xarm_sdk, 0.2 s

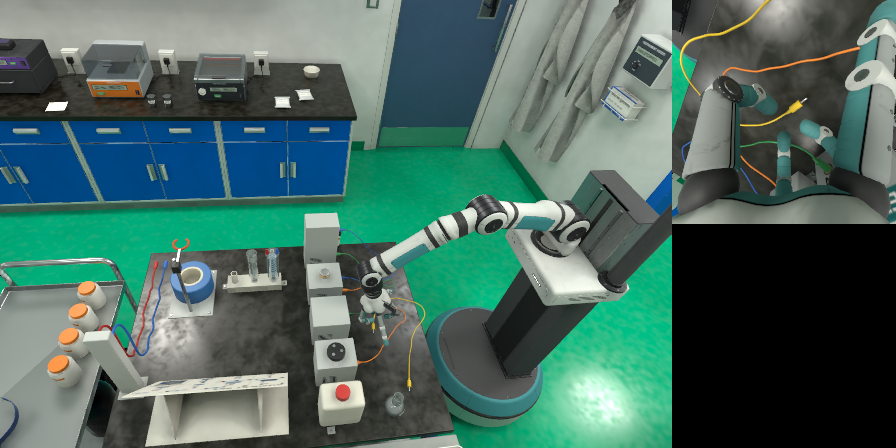R 681 107 73, -27 9 -96, 92 -28 -29, 39, tips 0 -25 133, 109 -35 133, 16 24 134, -17 23 134, -112 -36 130. Base. Camera 1030 849 1330, -14 -69 -71, -99 12 8
arm.set_servo_cartesian([681.4, 107.5, 73.1, -163.4, -0.2, 72.8])
arm.set_gripper_position(210)
arm.move_thumb(0.0, -25.4, 132.7)
arm.move_index(108.9, -35.2, 132.9)
arm.move_middle(16.2, 23.6, 134.4)
arm.move_ring(-16.7, 23.0, 134.4)
arm.move_little(-111.7, -36.3, 130.3)
base.move(0.0, 0.0, 0.0)

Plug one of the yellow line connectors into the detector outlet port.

arm.set_servo_cartesian([672.3, 107.9, 125.1, -163.1, -0.1, 72.8])
arm.set_gripper_position(189)
arm.move_index(112.6, -36.3, 129.1)
arm.move_middle(15.0, 21.0, 133.2)
arm.move_ring(-15.3, 20.8, 133.3)
arm.move_little(-112.9, -36.9, 129.0)
base.move(-0.1, 0.1, 0.0)
